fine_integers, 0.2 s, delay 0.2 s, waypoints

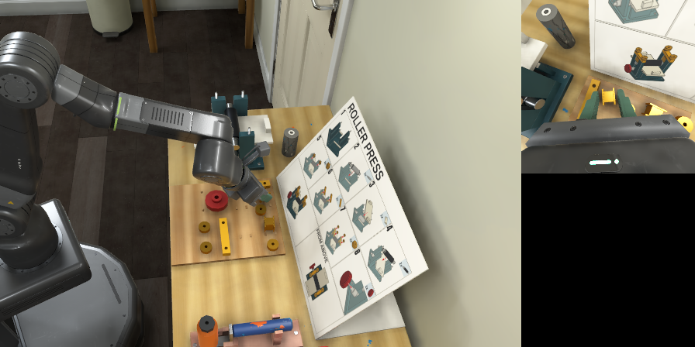R 596 -280 37, 57 2 -82, 4 -100 0, 34. Base. Camera 198 -833 937, 37 52 -77, 85 -52 5
59577,-27980,3711,-29844,-528,-9400,3352,0,0,0

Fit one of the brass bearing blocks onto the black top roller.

59570,-27994,3736,-29864,-527,-9381,0,-5,-4,1
